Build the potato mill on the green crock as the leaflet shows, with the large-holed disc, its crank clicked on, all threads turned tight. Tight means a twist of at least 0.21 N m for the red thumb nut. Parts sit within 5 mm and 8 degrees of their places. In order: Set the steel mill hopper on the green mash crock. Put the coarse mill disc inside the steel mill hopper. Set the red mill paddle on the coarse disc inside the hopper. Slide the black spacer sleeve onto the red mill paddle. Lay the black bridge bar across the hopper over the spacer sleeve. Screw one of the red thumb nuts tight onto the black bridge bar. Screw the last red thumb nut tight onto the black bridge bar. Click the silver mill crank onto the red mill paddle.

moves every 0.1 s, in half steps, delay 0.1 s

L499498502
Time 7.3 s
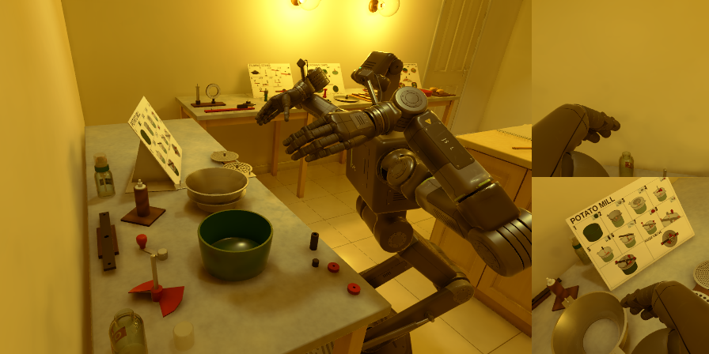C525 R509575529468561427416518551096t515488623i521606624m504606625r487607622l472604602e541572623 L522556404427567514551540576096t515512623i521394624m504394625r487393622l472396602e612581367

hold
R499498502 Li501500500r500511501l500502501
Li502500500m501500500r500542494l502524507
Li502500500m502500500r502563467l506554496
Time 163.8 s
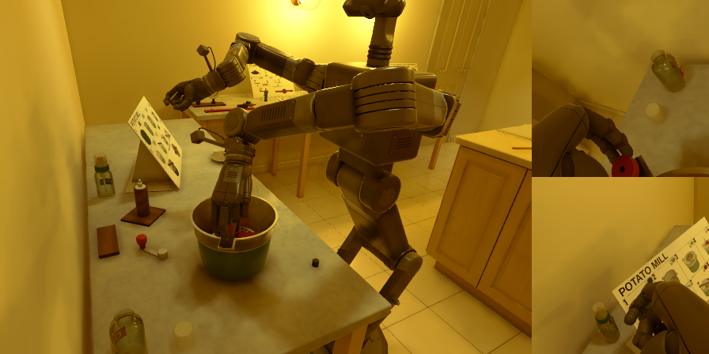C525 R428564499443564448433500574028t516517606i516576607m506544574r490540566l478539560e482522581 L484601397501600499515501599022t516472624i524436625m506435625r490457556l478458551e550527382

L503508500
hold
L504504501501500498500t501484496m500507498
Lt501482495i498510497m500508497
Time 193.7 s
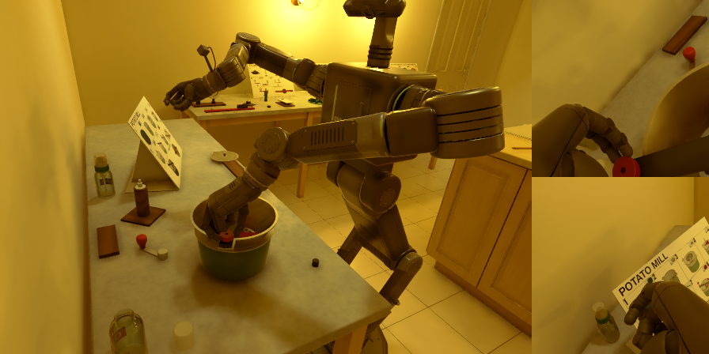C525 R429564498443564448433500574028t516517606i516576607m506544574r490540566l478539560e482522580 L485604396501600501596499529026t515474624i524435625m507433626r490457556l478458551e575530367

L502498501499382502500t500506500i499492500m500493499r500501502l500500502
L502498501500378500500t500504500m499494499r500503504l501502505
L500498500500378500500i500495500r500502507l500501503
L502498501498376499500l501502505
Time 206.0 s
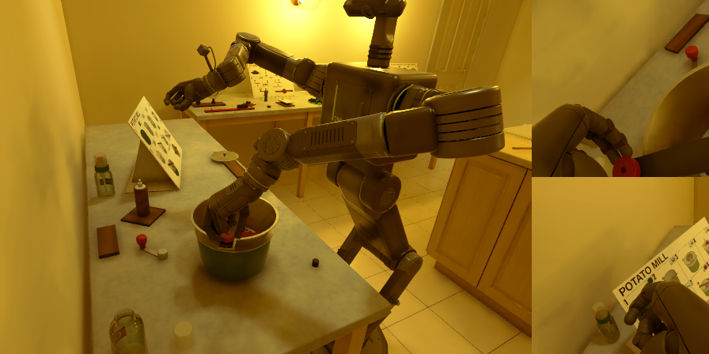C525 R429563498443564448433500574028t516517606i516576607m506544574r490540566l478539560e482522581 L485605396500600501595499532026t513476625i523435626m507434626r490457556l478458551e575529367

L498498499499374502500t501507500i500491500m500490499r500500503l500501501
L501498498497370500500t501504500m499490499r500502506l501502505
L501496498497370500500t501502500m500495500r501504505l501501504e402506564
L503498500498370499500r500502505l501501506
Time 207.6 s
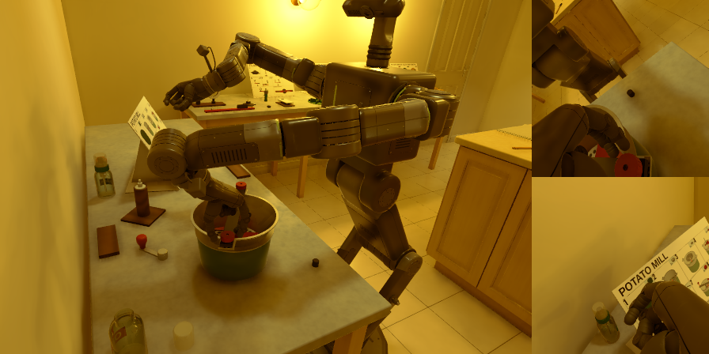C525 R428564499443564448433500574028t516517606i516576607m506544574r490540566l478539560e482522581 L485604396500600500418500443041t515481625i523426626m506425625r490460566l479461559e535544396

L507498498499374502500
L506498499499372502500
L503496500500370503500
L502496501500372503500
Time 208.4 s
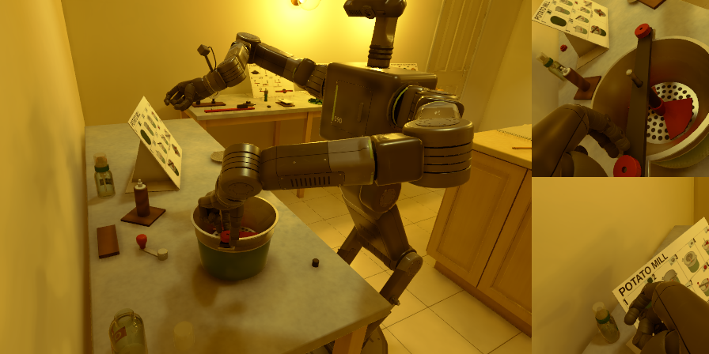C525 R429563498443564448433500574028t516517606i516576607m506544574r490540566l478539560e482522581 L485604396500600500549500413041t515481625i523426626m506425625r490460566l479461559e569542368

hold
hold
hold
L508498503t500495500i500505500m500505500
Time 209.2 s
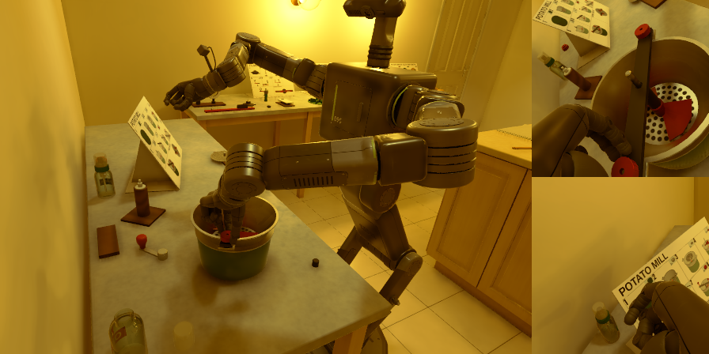C525 R429563498443564448433500574028t516517606i516576607m506544574r490540566l478539560e482522581 L486604396500600500549500413029t515476625i524432626m506431625r490460566l479461559e570541367

L503498500500506500500t500495500i500506500m500505500
L503498500500530500500t500500499i500506500m500501500
L503498500500556500500t500498499i500502499m500502499
L502498501500574500500t500489497i499505498m500506497r500500499l500500499
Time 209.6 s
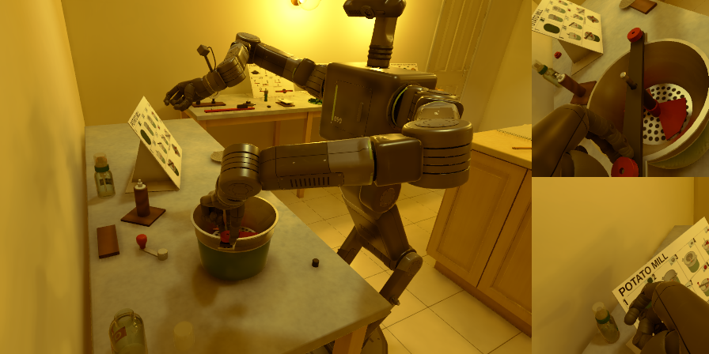C525 R429563499443564448433500574028t516517606i516576607m506544574r490540566l478539560e482522581 L486604396500600500538500407023t515473624i524438626m506433626r490460566l479461559e569542368

L500498500500578500500t501480494i499508496m500510496r500500497l501500497
L502498501500580500500t502475492i498512496m499512495
L502496501500576500500t501476492r500500497l501499497
L502496504500550500500r500500497l501500498
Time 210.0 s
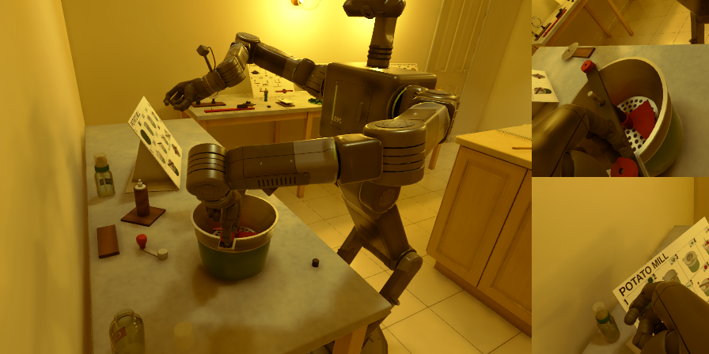C525 R428564498443564448433500574028t516517606i516576607m506544574r490540566l478539560e482522580 L486605396500600500486500401019t516471624i524439625m506435625r490460563l479461557e556545375

Lm500511496l500500498
Lr500500497l500500498
hold
Lr500499497l500499498
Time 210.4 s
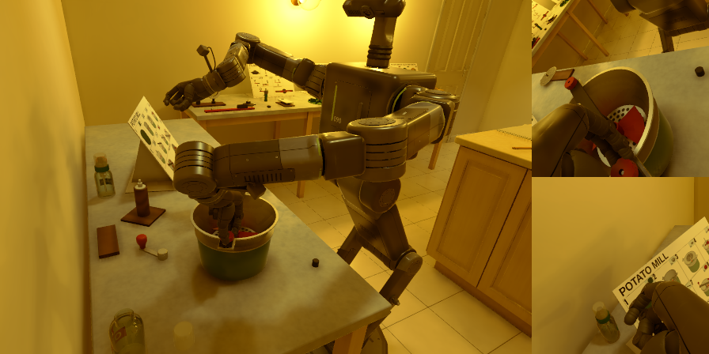C525 R428564498443564448433500574028t516517606i516576607m506544574r490540566l478539560e482522581 L486605396500600500471500404019t516472624i523439625m506436625r490460560l479460554e550545380

L502496504500524500500
L500498503500570500500
L500496503500582500500t500476492r500499499l500499498
L501496506498552499500
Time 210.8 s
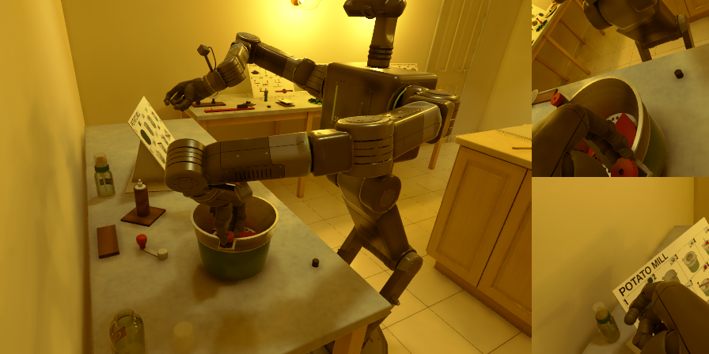C525 R429563498443564448433500574028t516517606i516576607m506544574r490540566l478539560e482522581 L486605396500600501446500416019t517472624i523439625m506436625r490459558l479459552e546546384

hold
Lt498476491r499499499
hold
L502496504500508500500
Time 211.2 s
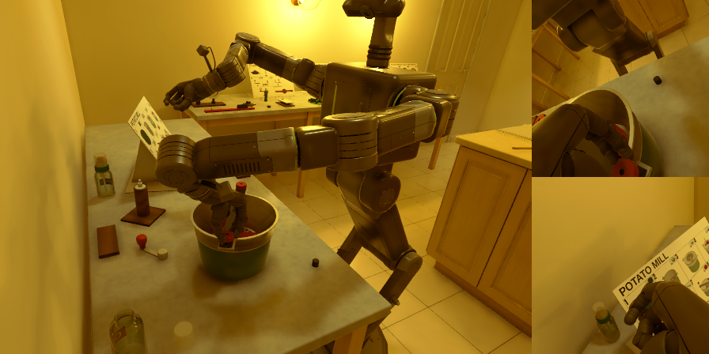C525 R429564498443564448433500574028t516517606i516576607m506544574r490540566l478539560e482522581 L486605396500600500435500424019t517472624i523439625m506436625r490458556l478459551e541546388

L502498504500546500500
L501498506500582500500
L501496506500572500500
hold
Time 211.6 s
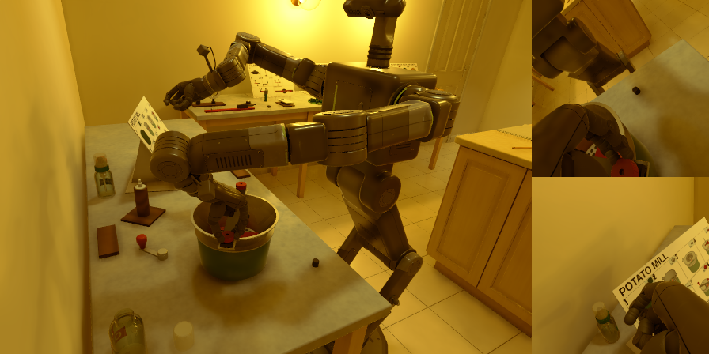C525 R428564498443564448433500574028t516517606i516576607m506544574r490540566l478539560e482522581 L486605396500600500413500450019t517472624i523439625m506436625r490458556l478459551e537545393

Lt496476492m500509496r500499499
hold
hold
L502498504499548502500e488484516
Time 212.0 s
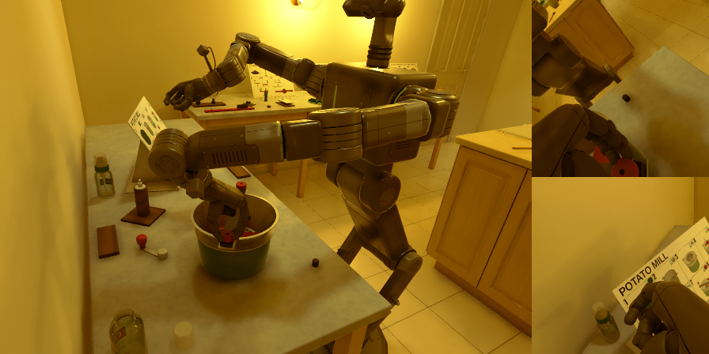C525 R429564498443564448433500574028t516517606i516576607m506544574r490540566l478539560e482522581 L486605396500600501410501457019t517472624i523439625m506436625r490457556l478459551e536545395

L502498504499586502500
L501496506499578502500
L504496505500534500500
Lt493476491
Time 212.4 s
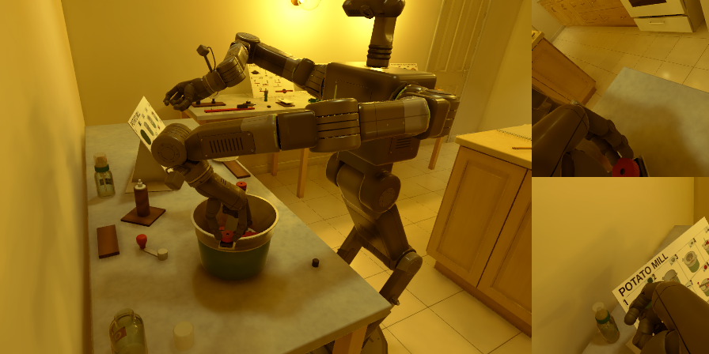C525 R428564499443564448433500574028t516517606i516576607m506544574r490540566l478539560e482522581 L486605396500600500400500496019t519472624i524438625m506437625r490457556l478459551e535542397

L505498504500502500500
hold
L503498502500518500500
L502496504500546500500t491476491
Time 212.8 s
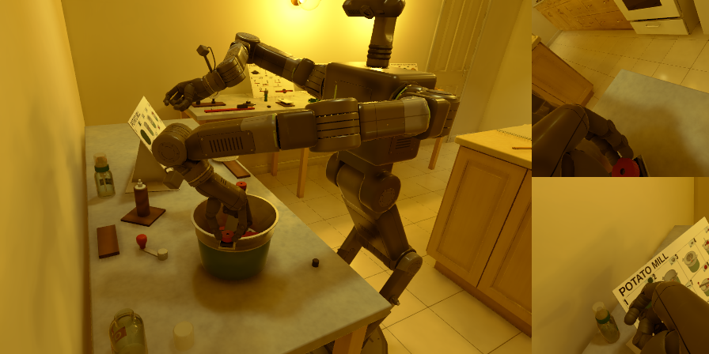C525 R428564498443564448433500574028t516517606i516576607m506544574r490540566l478539560e482522581 L486605396500600500400500497019t519472624i523438625m506437625r490457556l478459551e535541397

L502496504499552502500
L505498504499534502500
L505498504
Lt489476491
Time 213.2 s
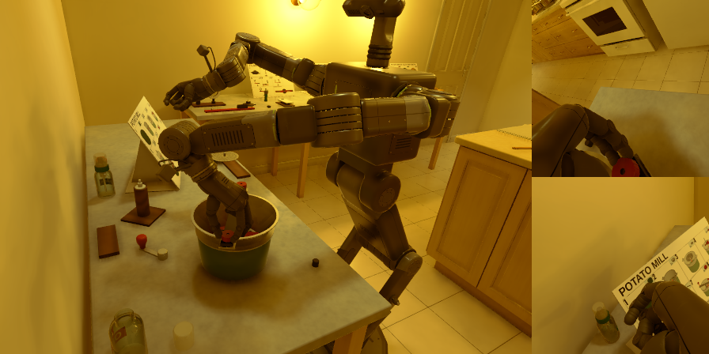C525 R428564499443564448433500574028t516517606i516576607m506544574r490540566l478539560e482522581 L486605396500600500403500522019t519471624i523438625m506437625r490457556l478459551e535539396

hold
L503498502500506500500
L503498502500530500500
L503496502500554500500
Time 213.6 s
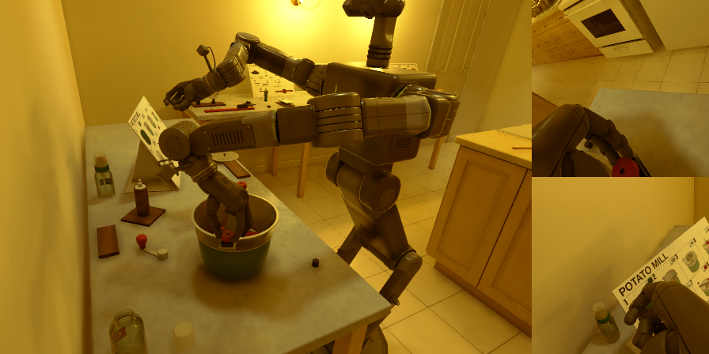C525 R428564498443564448433500574028t516517606i516576607m506544574r490540566l478539560e482522581 L486605396500600500403500525019t519471624i523438625m506436625r490457556l478459551e535539396

L503496502500548503500
hold
L505498504
hold
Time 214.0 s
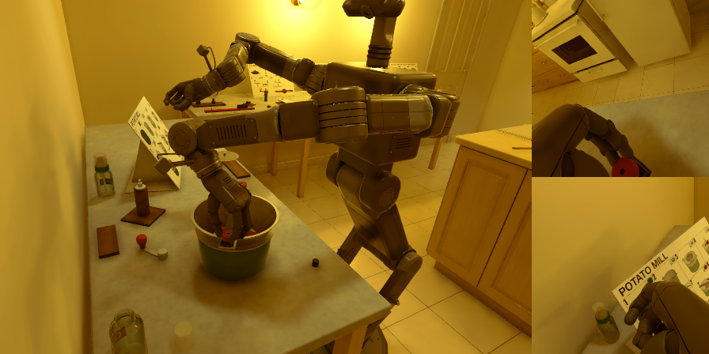C525 R428564499443564448433500574028t516517606i516576607m506544574r490540566l478539560e482522581 L485604396500600500412500547019t519471624i524438625m505436625r490457556l478459551e537537395

hold
Rt500499501i500501502m500500501
Rt501495508i500507510m499501511
Rt503486515i502518516m499512532
Rt499477515i504524513m499541546
Rt499477508i507519506m501555537
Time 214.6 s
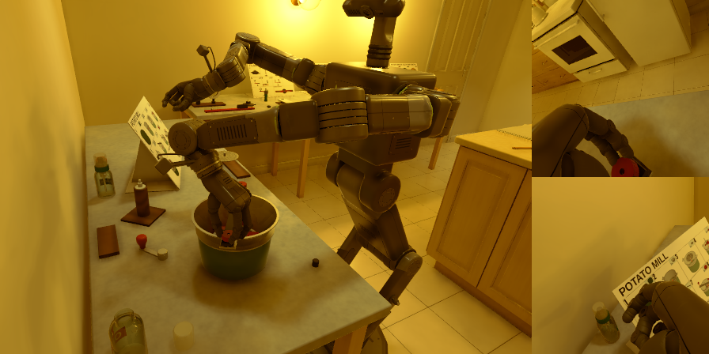C525 R428564498443564448433500574039t517511615i516586619m505545589r490540566l478539560e482522581 L486605396500600500412500547019t519471624i524438625m505436625r490457556l478459551e537537395

Rt498486502i504507502m501548517
Ri503503500m501525502
Rt499498499m501510499
hold
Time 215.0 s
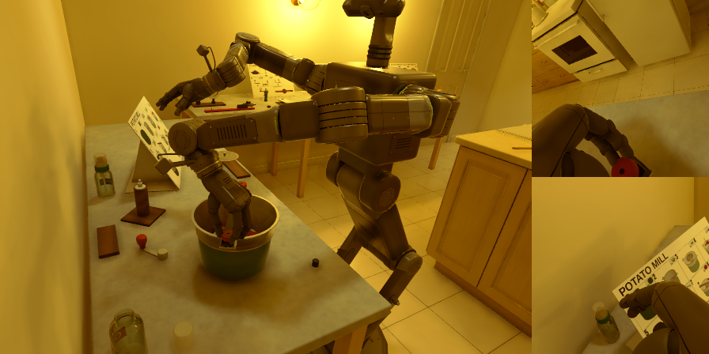C525 R428564498443564448433500574096t516489623i522604625m506602626r490540566l478539560e482522581 L486605396500600500412500547019t519471624i524438625m505436625r490457556l478459551e537537395

Rm500502500
R505496484502494497500t500509501i501495501m500494500 Lt493487496i499506498m501505498
R507496450508480493500t500515502i501489501m500488500 L503498502500504500500t499499500i500501500m500501500
R510494413514464488500t500517501i500489500m500488500 Lt500501500i500499500m500499500
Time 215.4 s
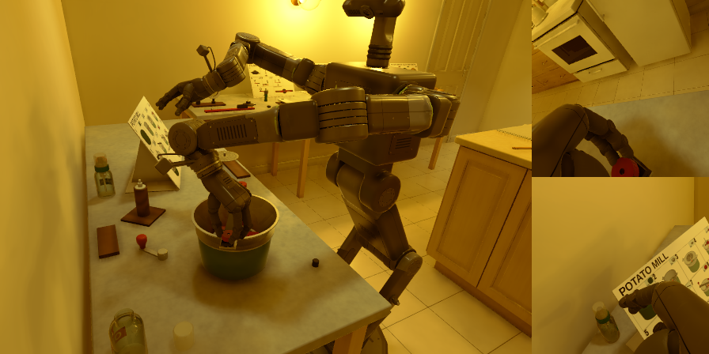C525 R428564498444565448432500573096t515490623i523603625m506605625r490540566l478539560e482522580 L486604396500600500412500547019t520471624i524438625m505436625r490457556l478459551e537537395

R513494385521452486500t500514500m500488500 Lt499501500i500499500m500498500
R514494371524446485500t500512500i500493499m500488500 L503486500498502503500i500501500m500499500
R514496364525444486500t500512500i500489500m500488500e480470413 L504464498494506505500t498500500i499500500m500499500
R516496365526444489500t500506500i500488500m500488500e483472402 L508440493487514510500t497506500i499493499m500495500r500501501l500501501e517444490
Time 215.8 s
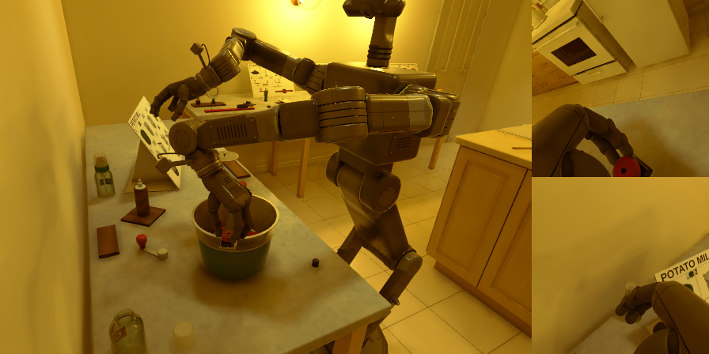C525 R431564478467576444414500551064t515510624i523590625m506588625r490540566l478539560e478518569 L486604396500600500413500549024t521473624i524435626m505434625r490457556l478459551e537536395

R517500363526444492500t500503500i500489500m500495500e486480395 L512428487478526516500t496511500i499487499m500489500r500501502e527418488
R516518368526444495500t500502500i500495500m500495500e486498392 L517422478472534521500t496509500i500489500m501491500r500500505l500501504e540410483
R514542374528444496500t500502500i500496500m500497500 L520420473468540526500r500501504l501501504
R513570392528444499500t500502500r500500499 L521418468468540529500r500501507l501501506
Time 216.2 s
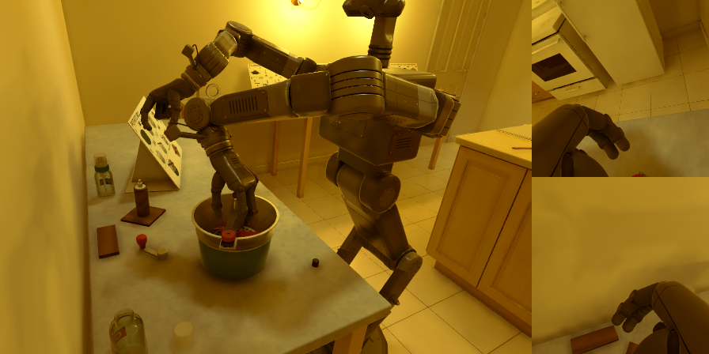C525 R434565451492587451401500515046t515517624i523577626m506578625r490540566l478539560e475514549 L487591393489599487421499561042t517482624i523425625m506425625r490458558l478460552e542522392

R510598413529444502500t499500500r500500499 L520416467469542532500t499500500
R507616438528444506500t500502500i500498500m500499500 L522418464473542532500r500501504l500500504
R506626455527444510500t500501500i501500500r500500501 L525424459476542535500r500500502
R505630464526444512500 L528432449477542538500r500500501e613482439
